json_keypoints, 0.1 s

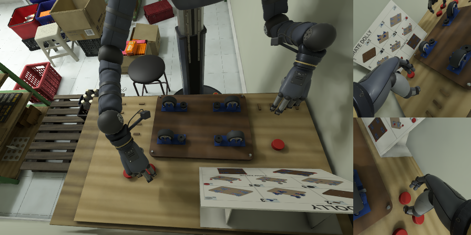R 589 -380 911, 0 0 -100, 96 28 0, 57, tips 15 11 124, 24 82 126, 6 83 125, -10 40 66, -22 39 60. L 526 129 993, 0 0 -100, -73 69 0, 46, tips 16 -16 124, 24 -77 126, 6 -78 126, -10 -40 66, -21 -39 60. Camera 801 -253 1548, -51 4 -86, 25 96 -11
{"right": {"points": [588.7, -379.9, 1030.9, 552.1, -390.4, 910.8, 625.6, -368.6, 911.0], "thumb": [15.0, 10.9, 124.2], "index": [24.1, 82.4, 125.6], "middle": [6.1, 82.7, 125.0], "ring": [-9.7, 40.1, 66.0], "little": [-21.6, 39.2, 59.7]}, "left": {"points": [526.2, 129.1, 1113.1, 501.8, 151.6, 993.1, 550.1, 106.0, 993.1], "thumb": [15.7, -16.1, 124.0], "index": [24.0, -77.3, 125.6], "middle": [6.4, -77.7, 125.7], "ring": [-9.8, -40.4, 65.8], "little": [-21.1, -38.8, 59.7]}}

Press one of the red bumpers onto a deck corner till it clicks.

{"right": {"points": [587.7, -379.2, 1031.0, 551.7, -390.0, 910.8, 624.9, -368.1, 911.2], "thumb": [15.2, 11.1, 124.2], "index": [23.6, 82.0, 125.5], "middle": [6.1, 82.8, 125.0], "ring": [-9.7, 40.0, 66.1], "little": [-21.4, 39.3, 59.7]}, "left": {"points": [526.1, 128.9, 1113.2, 501.7, 151.5, 993.2, 550.0, 105.8, 993.3], "thumb": [15.9, -16.2, 124.0], "index": [24.7, -78.0, 124.9], "ring": [-9.9, -40.6, 65.7], "little": [-20.9, -38.7, 59.7]}}
